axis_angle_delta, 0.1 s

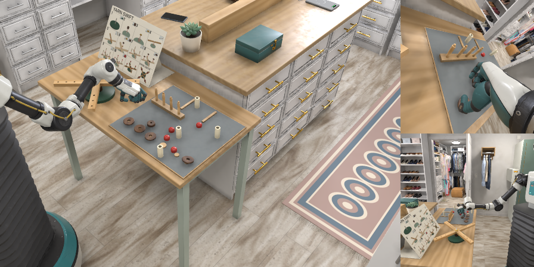R 494 -505 891, 0 0 -100, 24 -97 0, 30, tips 16 15 107, 16 78 108, 6 43 74, -10 40 66, -21 39 59. Base. Camera -889 -1089 2088, 71 14 -69, 21 -98 2

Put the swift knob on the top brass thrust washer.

position: -2.5 -4.6 -0.5; rotation: 0.01 0.00 -1.00 6.5; gripper: 3.0; thumb: 0.0 0.0 0.0; index: -0.1 0.0 0.0; middle: 0.0 0.0 0.0; ring: 0.0 0.0 -0.1; little: 0.0 0.0 0.0
base: 0.0 0.0 0.0
